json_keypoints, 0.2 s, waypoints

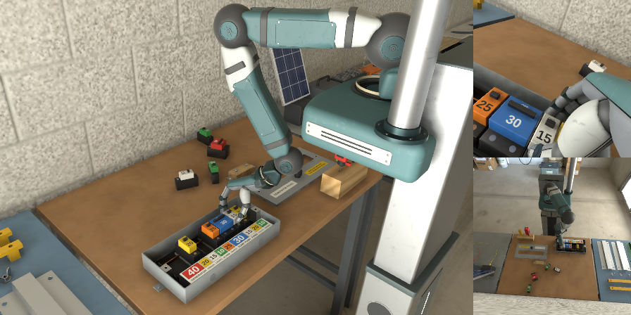R 344 175 868, 0 37 -93, 100 0 0, 39, tips 16 20 124, 20 74 125, 4 74 125. Base. Camera -295 839 1588, 59 -63 -50, -72 -69 2
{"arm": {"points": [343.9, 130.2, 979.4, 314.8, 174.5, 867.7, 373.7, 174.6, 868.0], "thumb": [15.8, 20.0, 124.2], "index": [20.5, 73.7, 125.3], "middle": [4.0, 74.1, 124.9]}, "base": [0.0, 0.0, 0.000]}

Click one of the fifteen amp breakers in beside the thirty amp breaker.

{"arm": {"points": [343.6, 129.7, 964.4, 321.7, 173.6, 852.8, 365.6, 173.7, 852.8], "thumb": [16.8, 48.1, 116.2], "index": [20.0, 54.1, 120.4], "middle": [4.2, 64.0, 122.2]}}
